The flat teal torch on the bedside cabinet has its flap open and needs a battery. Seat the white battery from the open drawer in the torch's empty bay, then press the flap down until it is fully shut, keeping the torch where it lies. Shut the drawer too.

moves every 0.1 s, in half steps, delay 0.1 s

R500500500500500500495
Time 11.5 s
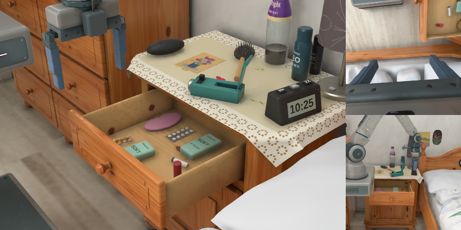C530 R462594437501600499578500562108e407473467

R504510509500492500500
R511524525502478502491
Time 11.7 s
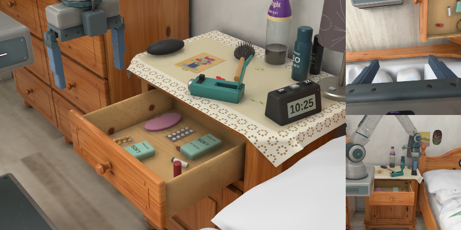C530 R463595438501600499576500565096e407473467

R518540539501458504500
R523548546499444504491
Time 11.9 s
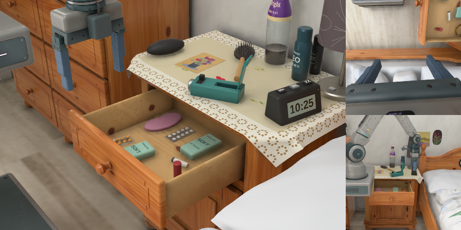C530 R465600443499600500564501577087e410475467

R523550548497434505500
R521548545497432505491
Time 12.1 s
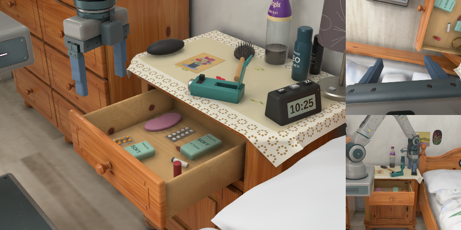C530 R467605448497600498544503590078e414478467

R522546541499432506500
R520546541499432506491
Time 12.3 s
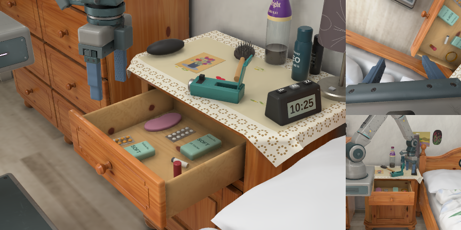C530 R469608451496600497528504596078e418481467

R520546541497432505500
R519546543497432505492
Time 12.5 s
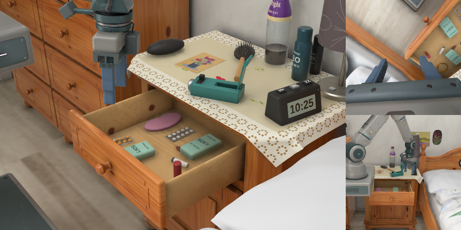C530 R471614456495600494498506600061e422484468

R522546541497432505500
R522546540497432503493
